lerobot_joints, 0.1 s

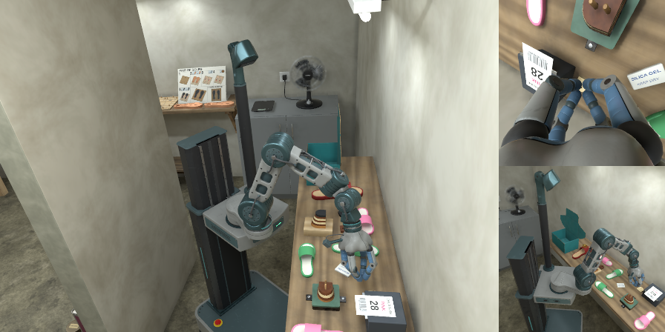R joints 17 -47 15 116 23 33 -90, 616 51 88, 35 -18 -92, -20 94 -26, 10, tips 0 -14 158, 15 0 158, 0 15 158, -14 0 158. Torso joints 582. Base. Camera 1125 -752 1073, -69 53 -50, 65 75 -11
{"j1.pos": 16.9, "j2.pos": -47.4, "j3.pos": 15.3, "j4.pos": 116.3, "j5.pos": 23.5, "j6.pos": 33.1, "j7.pos": -89.7, "grip.pos": 6, "thumb_x.pos": 0.0, "thumb_y.pos": -13.7, "thumb_z.pos": 158.1, "index_x.pos": 14.8, "index_y.pos": 0.0, "index_z.pos": 158.0, "middle_x.pos": 0.0, "middle_y.pos": 14.9, "middle_z.pos": 158.0, "ring_x.pos": -14.5, "ring_y.pos": 0.0, "ring_z.pos": 157.7, "t1.pos": 581.8, "forward.pos": 0.0, "left.pos": 0.0, "turn_left.pos": 0.0}

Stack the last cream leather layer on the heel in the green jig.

{"j1.pos": 8.3, "j2.pos": -47.2, "j3.pos": 23.5, "j4.pos": 112.2, "j5.pos": 36.0, "j6.pos": 30.0, "j7.pos": -80.4, "grip.pos": 0, "thumb_x.pos": 0.0, "thumb_y.pos": -9.3, "thumb_z.pos": 155.1, "index_x.pos": 7.7, "index_y.pos": 0.0, "index_z.pos": 154.9, "middle_x.pos": 0.0, "middle_y.pos": 6.9, "middle_z.pos": 154.0, "ring_x.pos": -8.0, "ring_y.pos": 0.0, "ring_z.pos": 153.8, "t1.pos": 581.9, "forward.pos": -0.1, "left.pos": 0.0, "turn_left.pos": 0.0}
